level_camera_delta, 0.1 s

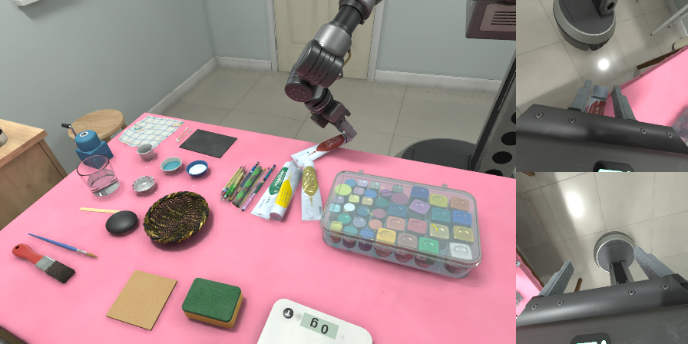R 340 269 1241, 0 100 0, 42 0 91, 110. L 185 542 748, 57 81 11, 42 -18 -89, 38. Camera 581, -7 66 74, 99 11 0

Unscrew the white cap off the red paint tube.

R500500500 L502512499501500501500
